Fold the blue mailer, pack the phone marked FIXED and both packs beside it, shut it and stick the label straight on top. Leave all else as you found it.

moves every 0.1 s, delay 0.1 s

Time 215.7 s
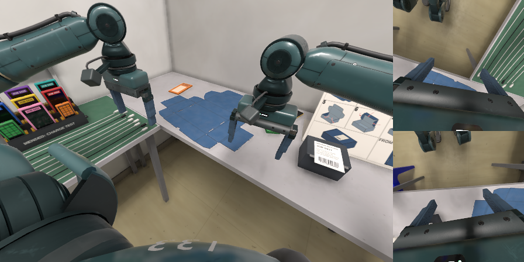C539 R535567316500600500413500550110e590523268 L455557338500600500413500550110e390525308 E530540

hold
B501501500
B503505501
B506509502
B509514502
B512518503
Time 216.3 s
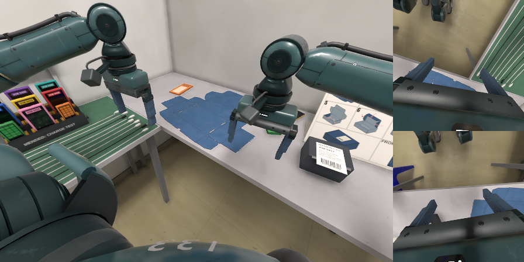C539 R535567316500600500413500550110e590523268 L455557338500600500413500550110e390525308 E530540

B515522504
B517526505
B519529505
B521531505
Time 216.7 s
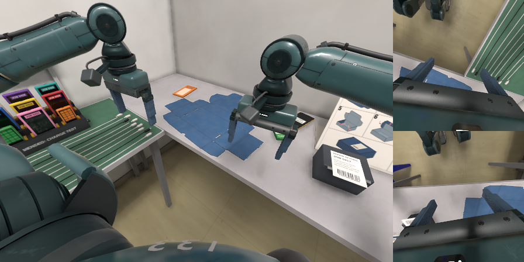C539 R535567316500600500413500550110e590523268 L455557338500600500413500550110e390525308 E530540

B522533506
B523535507
B524537507
B525537506
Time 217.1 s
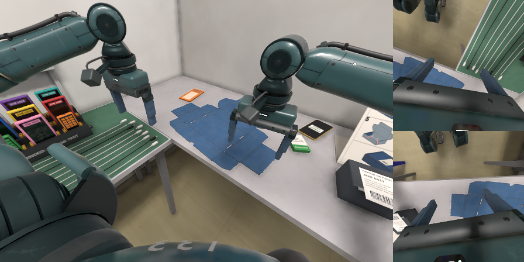C539 R535567316500600500413500550110e590523268 L455557338500600500413500550110e390525308 E530540

B525537506
B524537506
B523536507
B522534506
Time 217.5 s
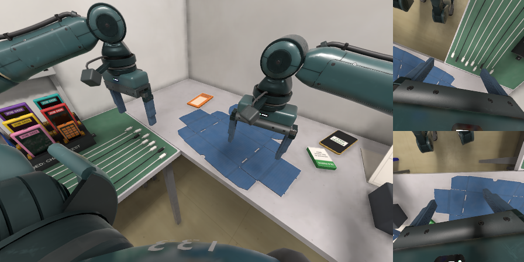C539 R535567316500600500413500550110e589523270 L455557338500600500413500550110e389525309 E530540

B521531506
B520528505
B518526505
B515523504
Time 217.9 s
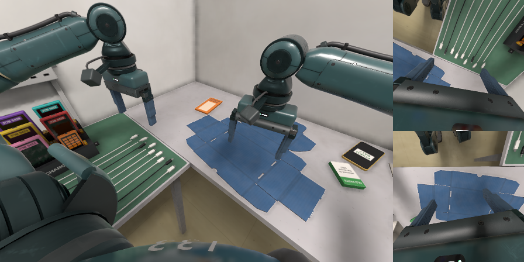C539 R535567316500600500413500550110e590523268 L455557338500600500413500550110e390525308 E530540

B512519503
B509514502
B506509502
B504505501
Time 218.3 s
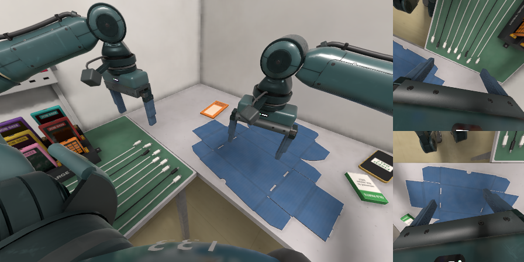C539 R535567316500600500413500550110e590523268 L455557338500600500413500550110e390525308 E530540

hold
hold
hold
hold
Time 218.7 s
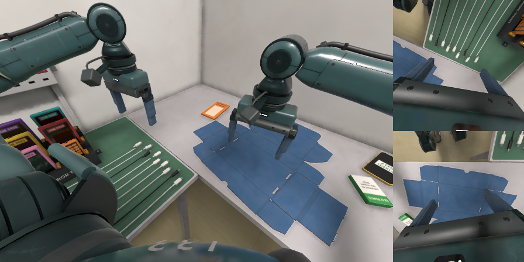C539 R535567316500600500413500550110e590523268 L455557338500600500413500550110e390525308 E530540

hold
R500502500 L500502500
R500507500e500508500 L500507500e500508500
R500516500e500516500 L500516500e500516500
R500523500e500521500 L500523500e500521500
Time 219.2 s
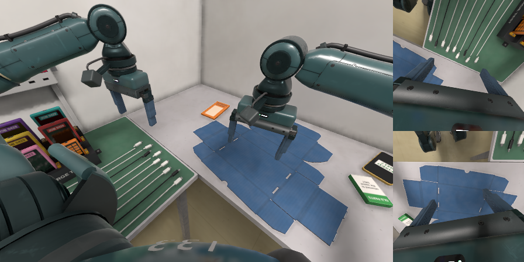C539 R535567316500600500413500550110e590523268 L455557338500600500413500550110e390525308 E530540

R500526500e501523500 L500526500e499523500
R500521500e500521500 L500521500e500520500
R500520500e500520500 L500520500e500520500
R500519500e500519500 L500519500e500520500
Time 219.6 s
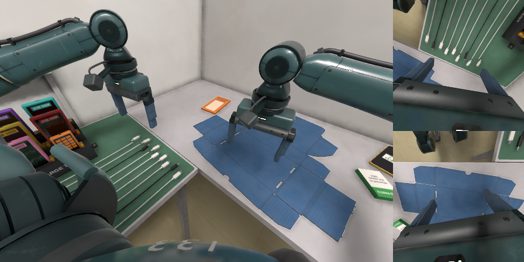C539 R535569316500600500413500550110e591525268 L455559338500600500413500550110e390526308 E530540

R500517500e500518500 L500517500e500518500
R500511500e499515500 L500511500e501515500
hold
hold
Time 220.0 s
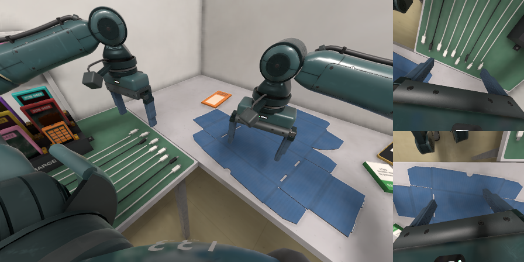C539 R535567316500600500413500550110e590523268 L455558338500600500413500550110e390525308 E530540

hold
hold
hold
E494501
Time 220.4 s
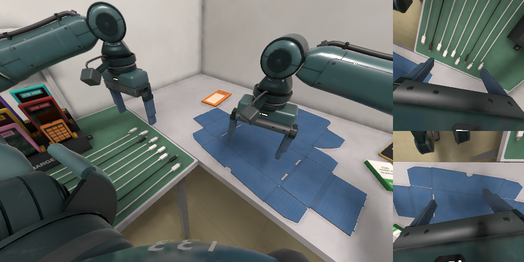C539 R535567316500600500413500550110e590523268 L455557338500600500413500550110e390524308 E530540

E473505
E442510
E414515
E402517
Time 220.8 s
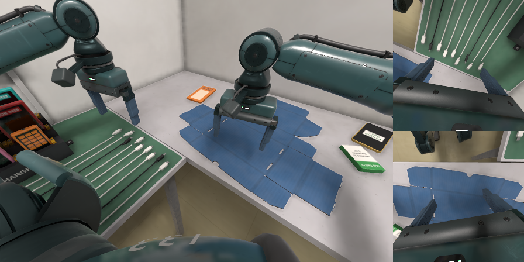C541 R521566321500600500407500537110e583522281 L439556331500600500407500537110e379524292 E522541

E411516
E439511
hold
hold
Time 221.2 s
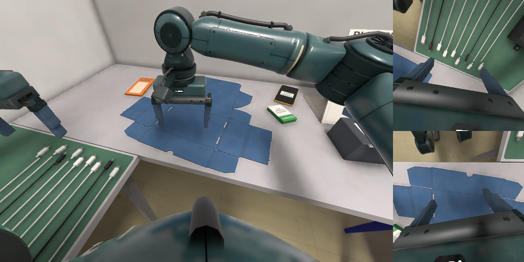C545 R488565325500600500400500502110e560521309 L407555305500600500400500502110e365522248 E501545

hold
hold
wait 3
R500500501
R498499503502499502500
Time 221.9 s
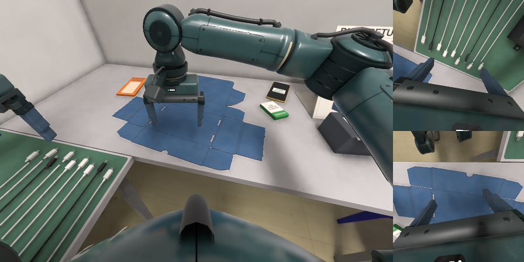C545 R485565324500600500400500500110e558521310 L405555303500600500400500500110e364522244 E500545

R495498507504497504500
R493497511506495505500e504496499
R491495516508493506500e503495499
R489491520510491508500e505495499
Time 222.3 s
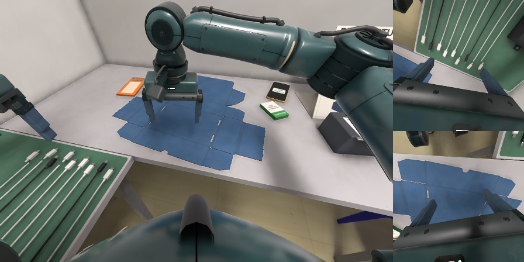C545 R483564328494600507400495494110e558520310 L405555303500600500400500500110e364522244 E500545

R487488523513489510500e508493498
R485484526517486511500e508492498
R483478529520484511500e510492497
R483472531523482511500e511491497
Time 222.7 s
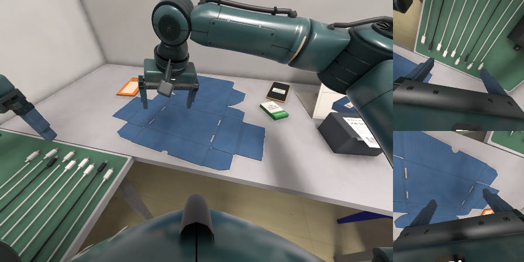C545 R476558339476594525405484473110e561518309 L405555303500600500400500500110e364522244 E500545

R482466531527480510500e512490496
R482459530530478509500e512490496
R482452527534477507500e513490495
R484444522538476506500e514489494
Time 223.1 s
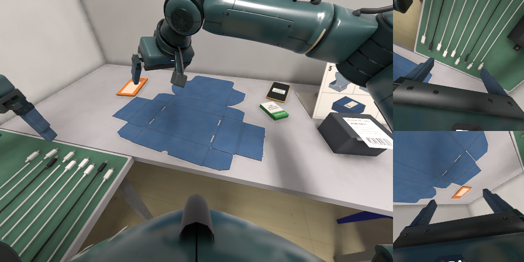C545 R469542352452573549422490438110e566514308 L405555303500600500400500500110e364522244 E500545

R485439515541475504500e515489493
R487435508544475501500e515489493
R487436500546476499500e513490493
R487442495547477498500e510491494
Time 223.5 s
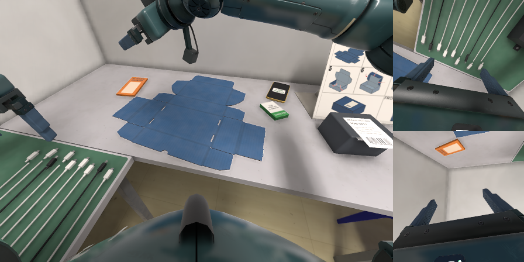C545 R462514358428534561450535421110e572508305 L405555303500600500400500500110e364522244 E500545

R488449490548478497500
R490453484549479495500
R493458477550481495500
R496464470551482495500
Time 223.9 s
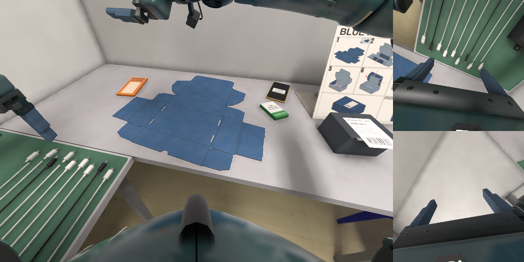C545 R457492352411499545476586455110e576504302 L405555303500600500400500500110e364522244 E500545

R499473466551482495500
R502481462550482495500e505493495
R505489461548483496500e505491494
R508495460547483497500e505493494
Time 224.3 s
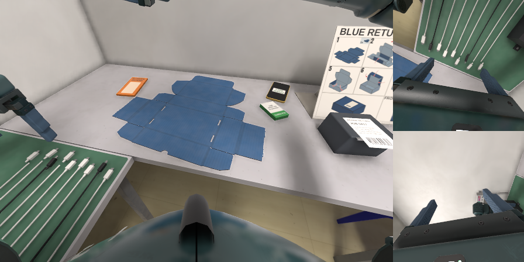C545 R457482337402484511487596524110e578502300 L405555303500600500400500500110e364522244 E500545

R512504461546482496500e505494495
R515510464543482497500e505494495
R517515467540482498500e504495495
R520519476537485498500e507497495
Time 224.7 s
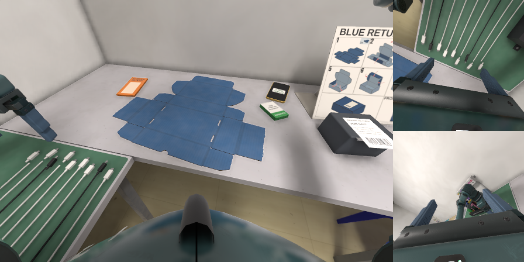C545 R463484320403493476477561576110e581499298 L405555303500600500400500500110e364522245 E500545

R525526498535495497500
R528530516534504498500
R528530522531506498500
R525527520528506497500
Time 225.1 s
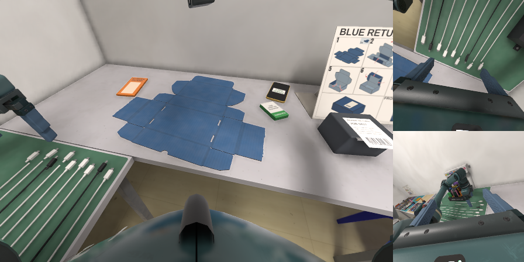C545 R474495321404511473475515596110e587499295 L405555303500600500400500500110e364522244 E500545

R522524519525505496500
R520520516522503496500
R518516513518502497500
R514513510514502497500
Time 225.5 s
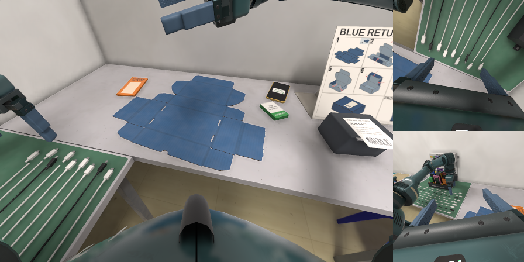C545 R485506329404525487481478596110e596503291 L405555303500600500400500500110e364522244 E500545

R511510508510502498500
R507506505506501499500
R503503502503500499500
hold
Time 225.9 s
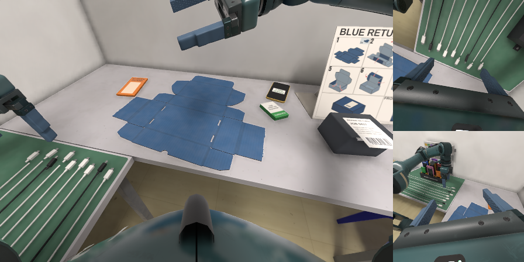C545 R488509332404528491482468593110e598504290 L405555303500600500400500500110e364522244 E500545

hold
R500500500
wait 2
L499500502501500501500
L499500506502500502500
L498500510504499504500
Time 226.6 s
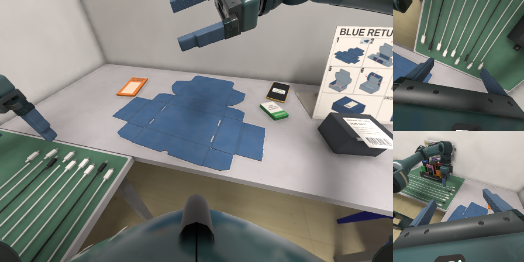C545 R488509332404528491482468593110e598503290 L405555304500600501400500499110e364522245 E500545

L497499515506499506500
L497497519509499507500
L496496524511499508500
L497495529512500510500
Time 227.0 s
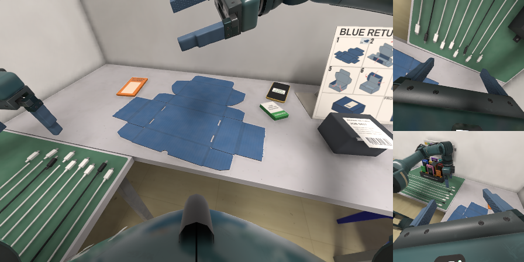C545 R488509332404528491482468593110e598503290 L403554311490599512401490497110e365518248 E500545

L498492533514502511500
L501489537517503512500e506491515
L504486541519505513500
L509483544520507513500
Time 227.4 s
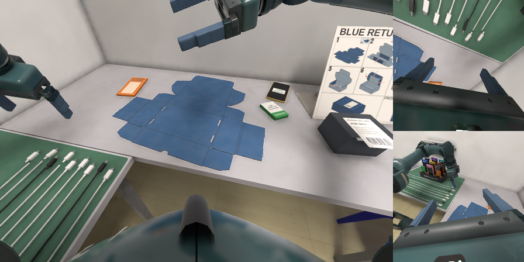C545 R488509332404528491482468593110e598503290 L403550326474590534404473496110e368513254 E500545

L516479546521509513500
L525477547522512513500
L534474547524516513500
L545471546524520512500e515493526
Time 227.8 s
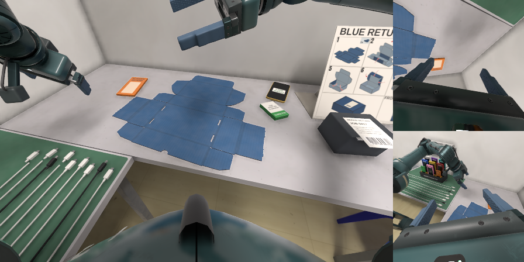C545 R488509332404528491482468593110e598503290 L412541347465568565411455499110e375506264 E500545

L557469543524525512500e515497527
L566466539524531514500e514499524
L570459532525537519500e511503519
L566454523525539526500e504508512
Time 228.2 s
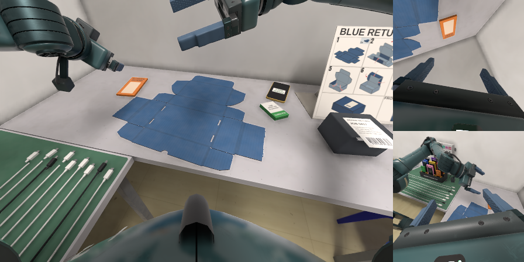C545 R488509332404528491482468593110e598503290 L433529363483538591422439511110e380505273 E500545

L556452513527537531500e500511506
L545452504529532535500e496512502
L537456496532528537500e494513500
L532461490534525539500e494513499
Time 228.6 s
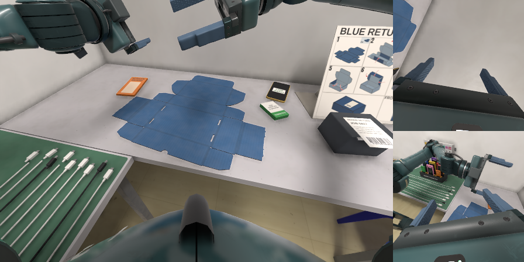C545 R488509332404528491482468593110e598503290 L461506370531499595473404508110e380510277 E500545

L527469484536521540500e494513498
L524476480538518539500e494512498
L520485478539516538500e494512498
L516494477540514538500e495511498
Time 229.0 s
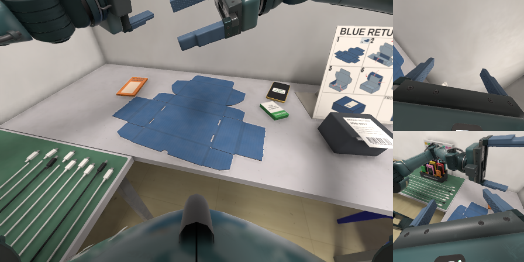C545 R488509332404528491482468593110e598503290 L471494364560482578521410463110e379513277 E500545

L511502478539512537500e495513498
L507509479537511537500e496512499
L503514480538511535500e496510498
L499521484536510533500e496508497
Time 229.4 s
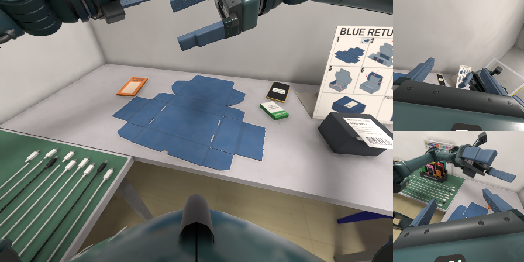C545 R488509332404528491482468593110e598503290 L477495353585489551548477415110e376519275 E500545

L495524487532510531500e497508498
L491526490530510530500
L488527493527509528500
L487527495524509526500
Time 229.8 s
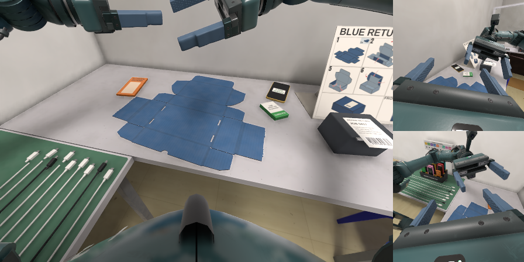C545 R488509332404528491482468593110e598503290 L475505348592507539534533412110e375522275 E500545

L486525496521509523500
L484523498518508520500e498505498
L484521499515507518500e499507500
L486518499512506516500
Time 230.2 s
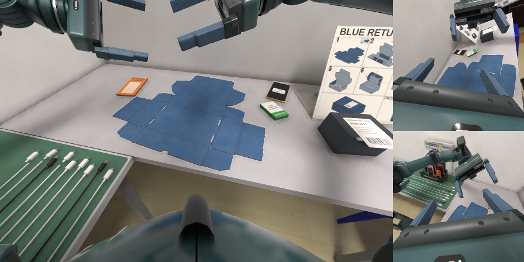C545 R488509332404528491482468593110e598503290 L468516347590528533505568427110e374523273 E500545

L487515500509505513500
L489512500507504510500
L492509500505503507500
L496505499503502505500
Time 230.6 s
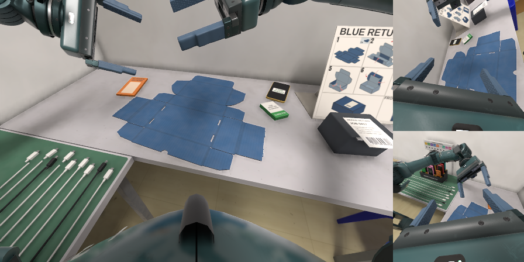C545 R488509332404528491482468593110e598503290 L462523347585542531485577438110e374525273 E500545

hold
L500500500
hold
L500500500
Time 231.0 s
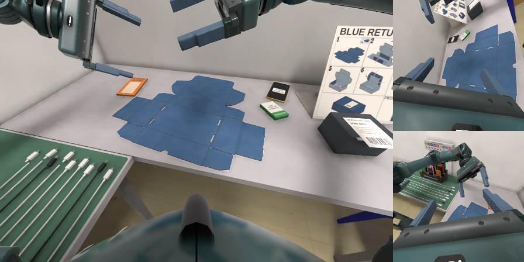C545 R488509332404528491482468593110e598503290 L461524347584545531480578441110e373525273 E500545

R500500500500500500486 L500501500500500500486
R506512501504496495500 L497510502500504505500
R515529502509489488474 L492522504501510513477
R520538504512485484500 L489530506502512518500
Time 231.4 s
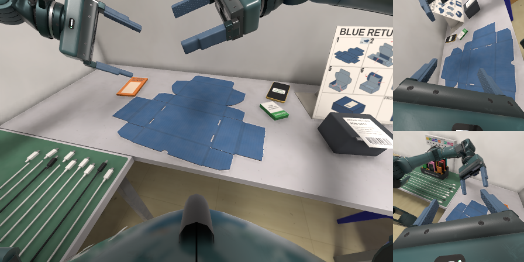C545 R490513332407534488476465590095e598503290 L460527347583549527473577442092e374525274 E500545

R521540503513484482478 L488532507502513519481
R520540502513485482500 L488531506502513519500
R520540503513485483481 L488531506502513518482
R520539503513484483500e489496505 L488531507502512518500
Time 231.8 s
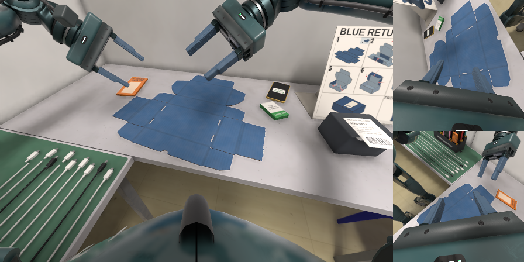C545 R500532333426563477443459571060e594505294 L454543350567573512439564454060e380524282 E500545

R520540503513484482481e489494504 L488531507502512519481
R521539503514485482500e491495503 L488531506502513519500
R521540503513485482481e492497503 L488530506502513519481
R520540503513485483500e492497503 L488531506502512519500
